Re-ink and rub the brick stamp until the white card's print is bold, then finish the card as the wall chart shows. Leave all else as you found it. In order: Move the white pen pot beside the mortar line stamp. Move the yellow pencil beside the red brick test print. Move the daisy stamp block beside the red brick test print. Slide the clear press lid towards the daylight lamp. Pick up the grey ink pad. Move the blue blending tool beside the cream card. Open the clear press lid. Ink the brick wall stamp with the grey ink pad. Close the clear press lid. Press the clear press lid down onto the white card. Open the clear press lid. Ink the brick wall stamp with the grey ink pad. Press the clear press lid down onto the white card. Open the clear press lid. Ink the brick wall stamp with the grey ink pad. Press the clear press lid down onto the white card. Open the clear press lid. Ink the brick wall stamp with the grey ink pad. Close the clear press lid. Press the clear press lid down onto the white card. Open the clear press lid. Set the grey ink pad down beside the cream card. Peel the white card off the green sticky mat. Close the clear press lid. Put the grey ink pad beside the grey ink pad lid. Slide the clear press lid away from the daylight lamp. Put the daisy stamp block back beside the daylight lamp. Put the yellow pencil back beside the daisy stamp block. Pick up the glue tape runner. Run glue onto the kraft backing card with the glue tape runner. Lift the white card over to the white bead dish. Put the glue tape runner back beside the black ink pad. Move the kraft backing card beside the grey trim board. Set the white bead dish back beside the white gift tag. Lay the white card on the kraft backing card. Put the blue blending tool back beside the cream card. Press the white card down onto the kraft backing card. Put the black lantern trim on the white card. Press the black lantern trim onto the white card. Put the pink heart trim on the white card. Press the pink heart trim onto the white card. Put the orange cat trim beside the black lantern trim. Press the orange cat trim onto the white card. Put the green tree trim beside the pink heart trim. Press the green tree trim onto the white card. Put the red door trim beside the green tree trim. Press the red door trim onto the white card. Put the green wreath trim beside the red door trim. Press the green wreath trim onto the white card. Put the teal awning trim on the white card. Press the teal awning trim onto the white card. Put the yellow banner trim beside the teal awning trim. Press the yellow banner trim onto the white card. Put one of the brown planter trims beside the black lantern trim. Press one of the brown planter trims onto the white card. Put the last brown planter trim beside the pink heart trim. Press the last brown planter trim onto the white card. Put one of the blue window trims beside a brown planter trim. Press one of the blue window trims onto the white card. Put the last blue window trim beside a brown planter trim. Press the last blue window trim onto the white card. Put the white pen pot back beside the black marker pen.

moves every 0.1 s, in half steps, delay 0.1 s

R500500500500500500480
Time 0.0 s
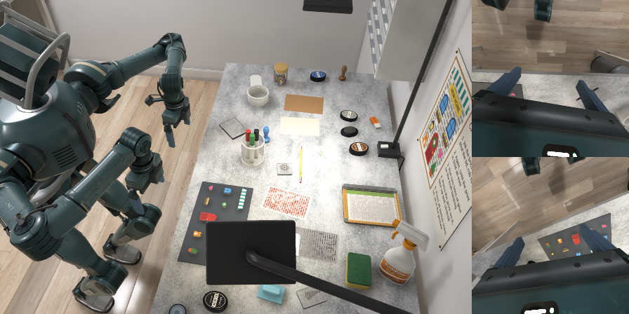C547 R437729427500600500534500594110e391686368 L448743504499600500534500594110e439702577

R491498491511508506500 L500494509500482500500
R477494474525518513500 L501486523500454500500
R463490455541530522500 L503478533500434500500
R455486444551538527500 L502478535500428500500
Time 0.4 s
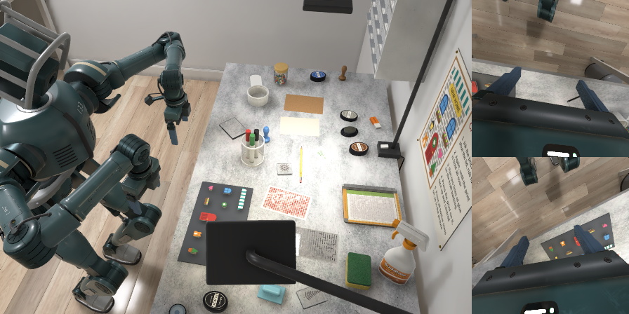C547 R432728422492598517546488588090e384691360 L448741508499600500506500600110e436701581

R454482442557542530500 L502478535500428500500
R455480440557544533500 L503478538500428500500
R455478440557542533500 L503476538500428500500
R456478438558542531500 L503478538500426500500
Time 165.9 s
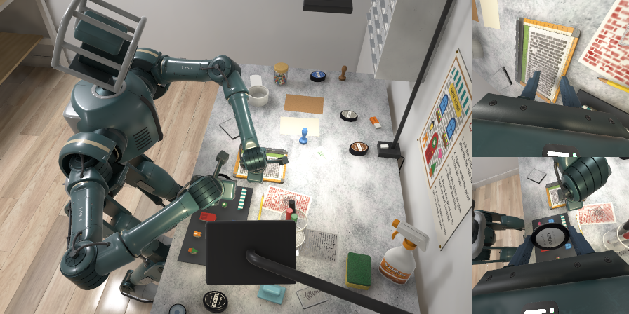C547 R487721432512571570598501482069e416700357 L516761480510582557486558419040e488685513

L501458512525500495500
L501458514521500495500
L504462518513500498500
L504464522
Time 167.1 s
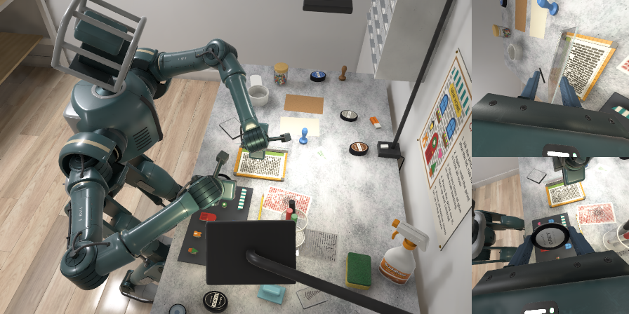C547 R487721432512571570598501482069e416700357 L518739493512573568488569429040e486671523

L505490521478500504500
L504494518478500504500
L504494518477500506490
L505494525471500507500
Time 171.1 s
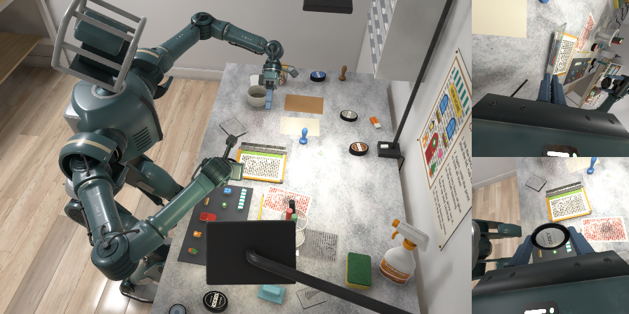C547 R493729458512571569598501482069e435700365 L526745538488570429488428431004e465699609

R527528603
R527528603
R528528601
R528528601
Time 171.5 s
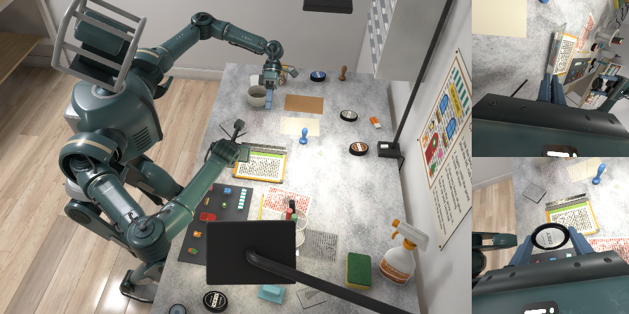C547 R498735479512571569598501482069e452700377 L526745538488570429488428431004e465699609

R529530604e570494578
R527530603
R527530603499500497500
R527536598
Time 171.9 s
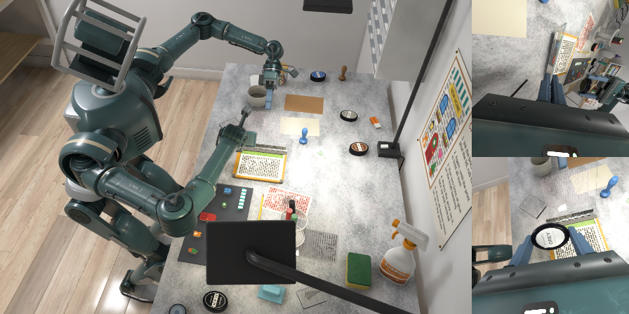C547 R503741501512571569598500483069e466700394 L526745538488570429488428431004e465698608

R527544594
R520558578
R514566559
R511556540
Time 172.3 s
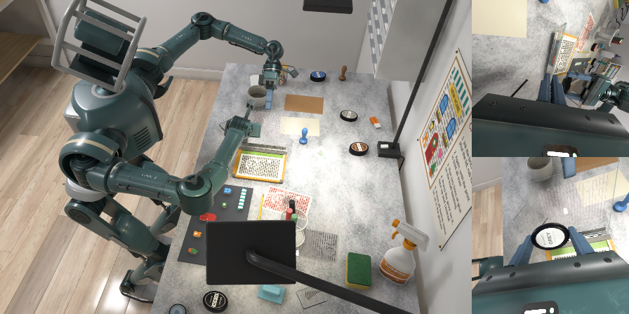C547 R507753518512571569598500483069e473705410 L526745538488570429488428431004e465698608

R508542527
R505528521
R502520517
R502512510
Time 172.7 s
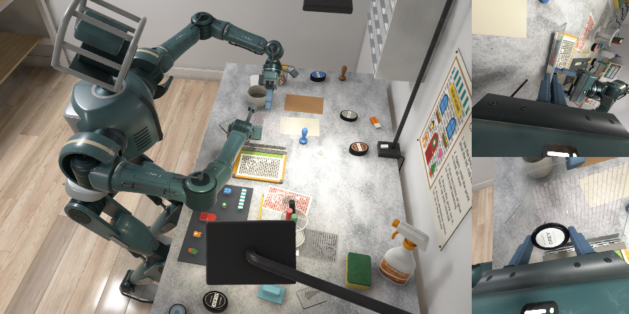C547 R508759523512571569598500482069e474709416 L526745538488570429488428431004e465698608

hold
hold
R509504500
R524504497
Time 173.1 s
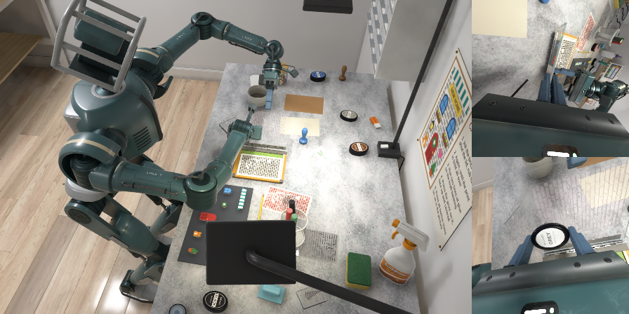C547 R508759524512571570598500483069e474710416 L526745538488570430488429431004e465698608

R540504494
R540502492
R540502494
R541502495
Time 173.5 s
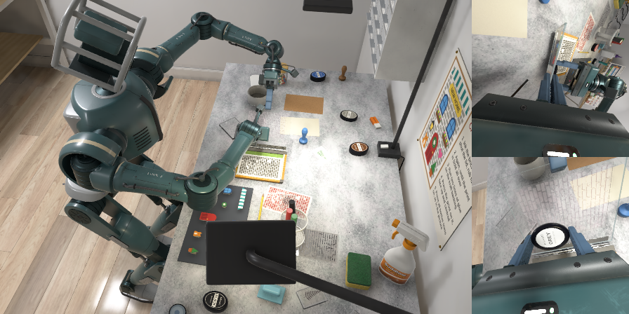C547 R516759522512571570598500483069e474712418 L526745538488570430488429431004e465698608

R542502493
R540502494
R540502494
R541502495
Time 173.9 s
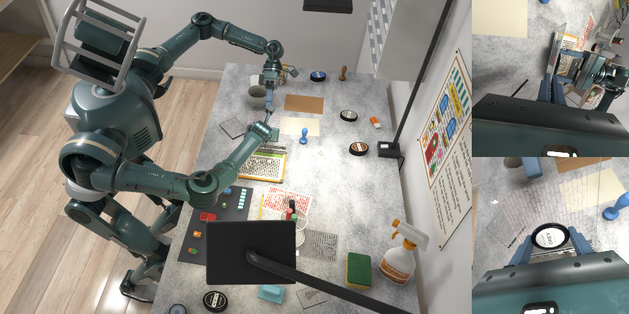C547 R525759521512571570598500483069e475714421 L526745538488570430488429431004e465698608

R541502495
R540502494
R540504494
R540502494
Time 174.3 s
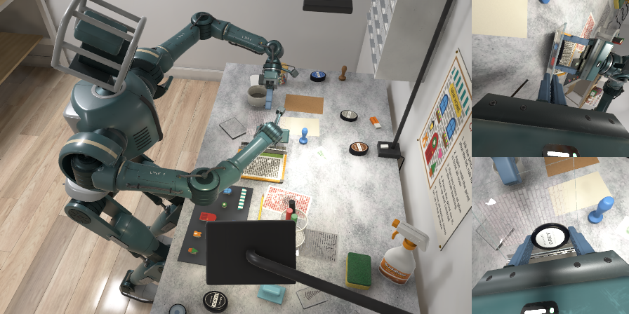C547 R533760519512571570598500483069e475716426 L526745538488570430488429431004e465698608

R541502495
R541500495
R532494503
R520484517
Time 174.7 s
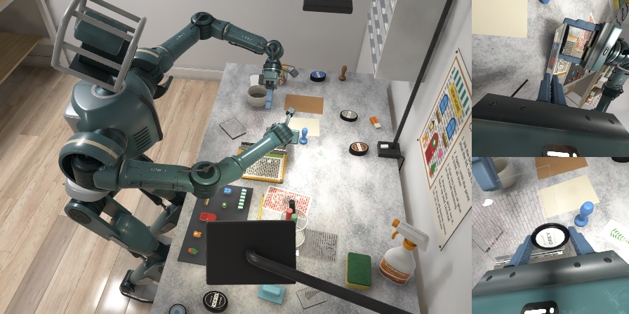C547 R541759518512571569598501483069e475716433 L526745538488570430488429431004e465698609

R503480524
R486484522
R470492518
R461498513
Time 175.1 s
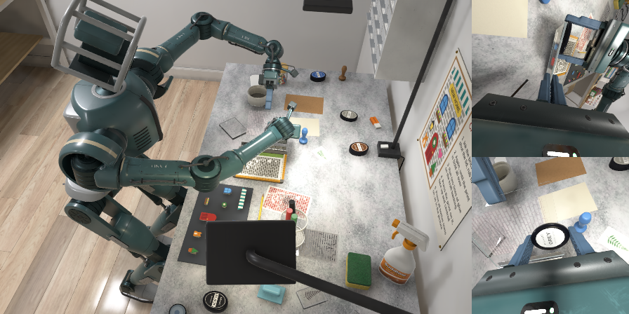C547 R539756522513571569598500482069e476714433 L526745538488570430489429431004e465698609

R458502512
R458504512
R456502511
R455504512
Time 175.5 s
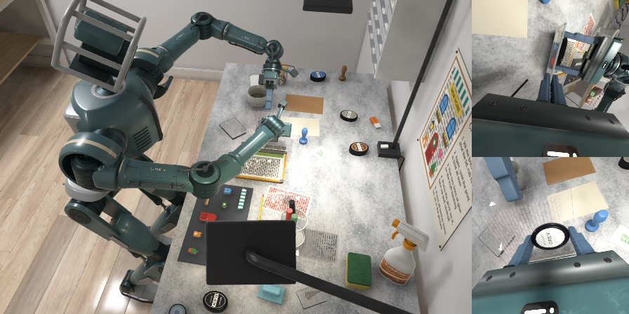C547 R531756523513571569598500482069e476714427 L526745538488570430489429431004e465698609

R455502512
R456504511
R456504511
R458504512
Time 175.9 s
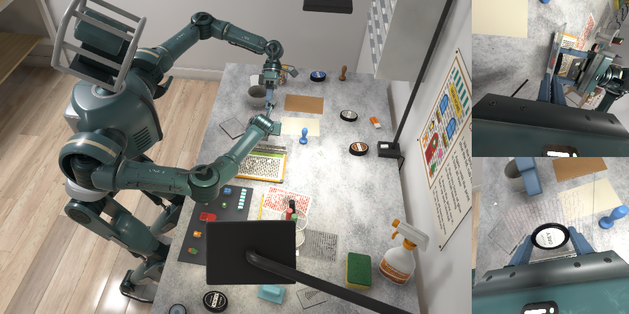C547 R523756525513571569598499482069e475712423 L526745538488570430488429431004e465698609

R455504512
R456504511
R456504511
R456502511
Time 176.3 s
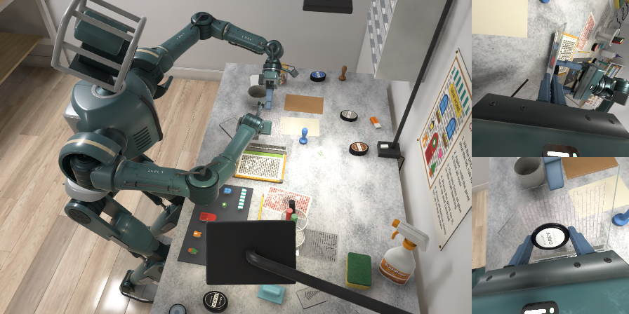C547 R515756526513571569598499482069e475709420 L525745538488570430488429431003e465698609

R462498516
R475490521
R491484522
R508484520
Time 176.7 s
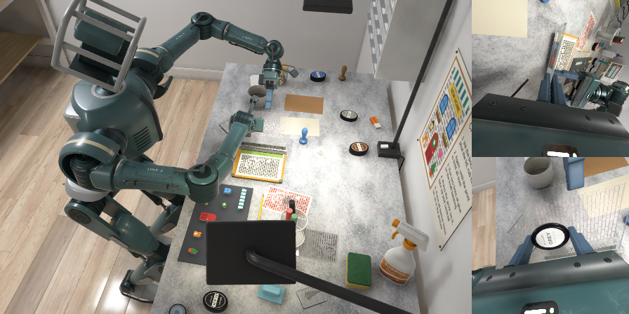C547 R510754529513571569598500482069e475707421 L525745538487570430488429431003e465698608

R523486512
R535494503
R539500496
R540502494
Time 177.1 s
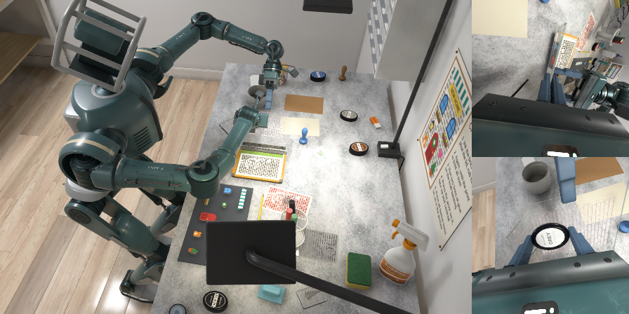C547 R516752530513571569598500482069e476708424 L526745538487570430488429431003e465698608

R540502494
R542502493
R540502494
R540502494
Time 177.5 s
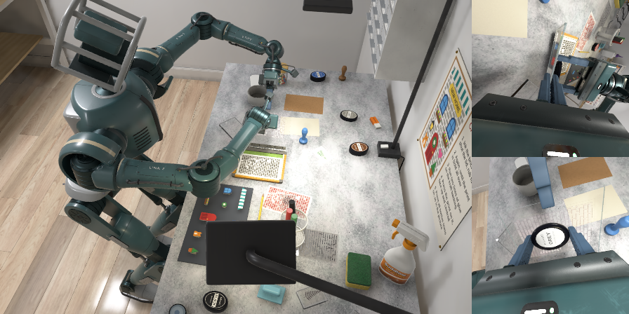C547 R524752529512571569598500482069e476710427 L526745538488570430488429431003e465698608

R540502494
R540502494
R540502494
R540502494
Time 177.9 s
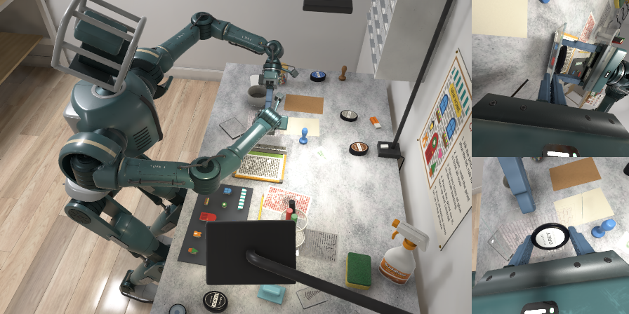C547 R532752527512571569598500482069e476712432 L526745538488570430488429431003e465698608

R539502496
R540502496
R538498497
R534494504
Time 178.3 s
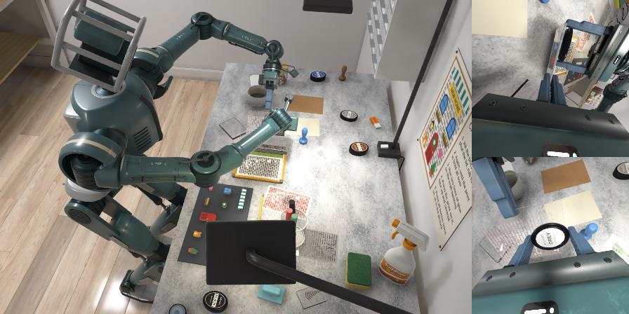C547 R540752526512571569598501483069e476712439 L526745538488570430488429431004e465698609

R522488514
R508480523
R491482522
R475490518
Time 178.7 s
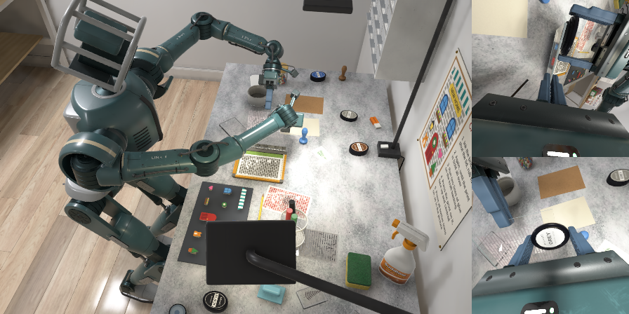C547 R542748529512571569598500482069e475710446 L526745538488570430488429431004e465698609

R464500513
R458502512
R455502512
R455502512
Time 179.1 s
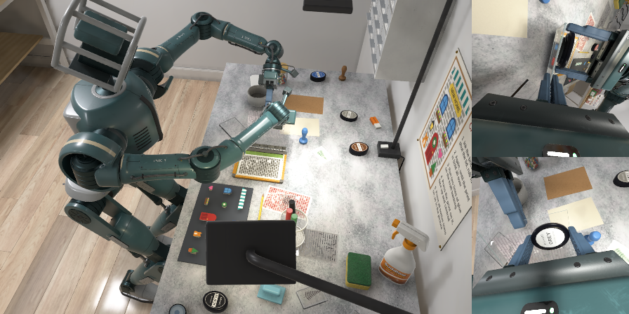C547 R535748531513571569598500482069e476710437 L525745538488570430488429431004e465699609

R456504511
R459504510500500500500
R458504512
R458504512
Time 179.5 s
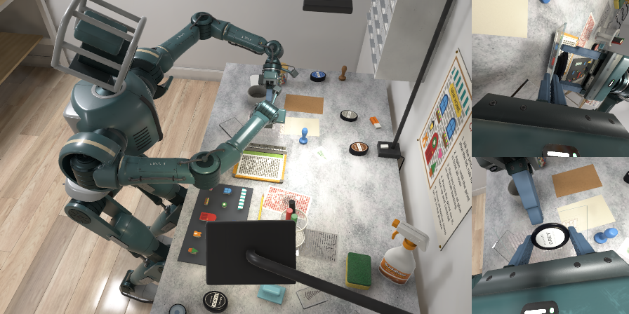C547 R527748532514571569598499481069e476709432 L525745538488570430488429431004e465699609

R455504512
R456502511
R456504511
R458504512
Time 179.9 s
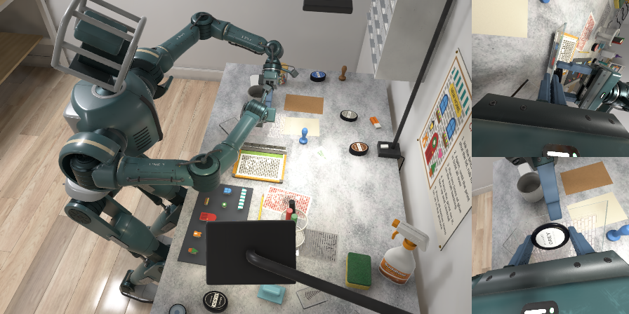C547 R517748534514571569598499481069e476707428 L525745538488570430488429431003e465699609

R456504511
R458502512
R468502508
R484504505 L502498496
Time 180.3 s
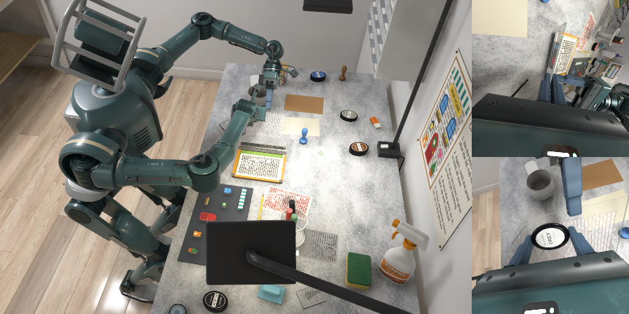C547 R511748535513571569598499482069e476704427 L525745538487570430488429431004e465699608

hold
hold
R491484484
R487464461501498503500
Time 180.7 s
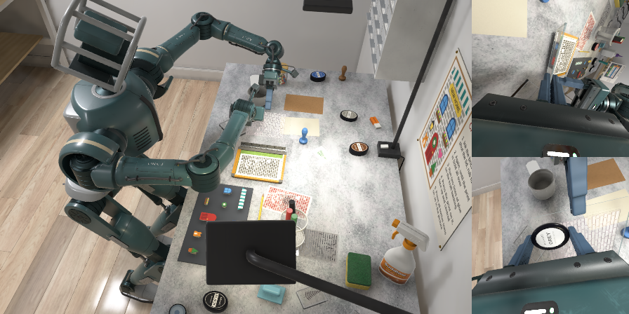C547 R509747534513571569598500482069e476704425 L526745538487570430488428431003e465698608

R486448432
R482454414
R479462403
R475474398 L500498500500498500500
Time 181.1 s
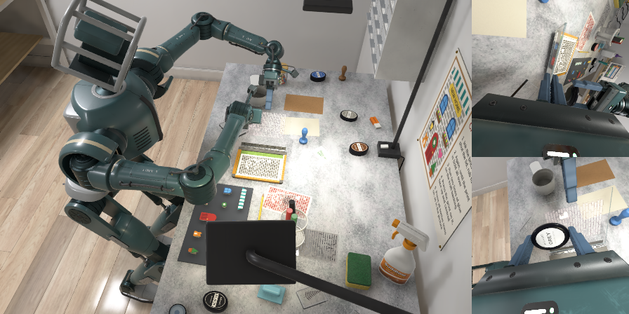C547 R506738517513571570598500482069e472699409 L526745538487570430488428431003e465698608

R474478396 L498490492508498498500
R474480396 L496482482518498496500
R474480396 L495474470528500494500
R474482396 L494472465532500495500
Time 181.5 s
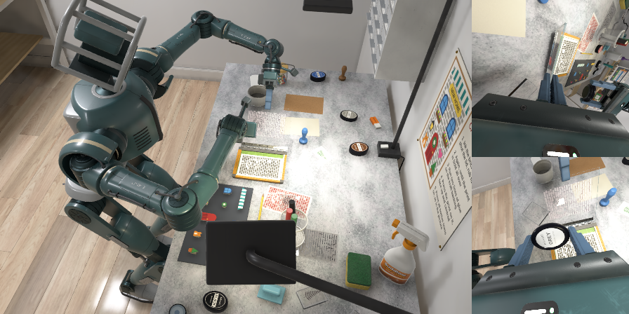C547 R501733496513571570598500482069e462700389 L525742534490578439487438423003e467695607

R476480397 L494474460535500494500
R474480396e428500426 L493476458537500495500
R474480396 L491478457537500495500
R476480397 L491482457535500494500
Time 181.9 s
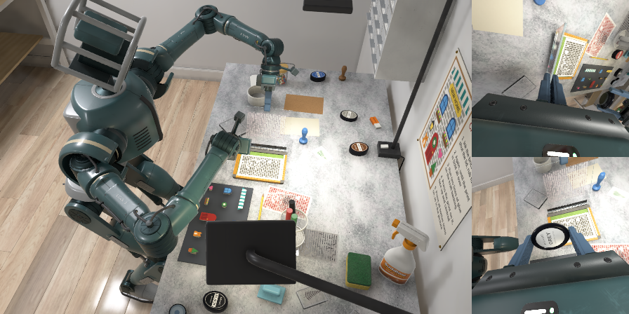C547 R496729471513571570598500482069e448700373 L523736525494594466485465407004e473686598

R476480397 L491486457535500494500e530444439
R474480396 L490488454535502494500
R474480396 L491492452537502495500
R476480397 L491496452537500495510
